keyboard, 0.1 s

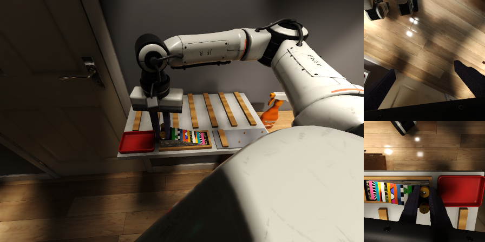R -63 374 303, 0 100 0, -100 0 8, 20. L -404 199 16, 0 100 0, -76 0 -65, 128. Base. Head -40 46. Camera 453, 0 72 70, 100 0 0

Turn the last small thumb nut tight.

R> e11 x11
